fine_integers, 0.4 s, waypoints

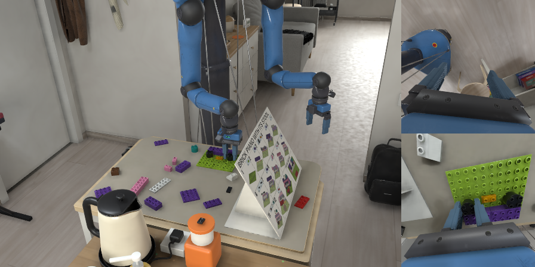R 354 -217 36, 0 0 -100, -78 -62 0, 30. L 420 213 72, 0 0 -100, 100 -6 0, 94. Base. Camera 1527 -988 938, -77 41 -49, 50 86 -6
35368,-21729,3595,-28294,13605,-70,3015,42006,21322,7187,22812,21588,69,9400,0,0,0

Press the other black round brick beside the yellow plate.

35383,-21720,2353,-28184,13781,-54,24,41997,21315,7185,22676,21645,6,9400,-4,6,0
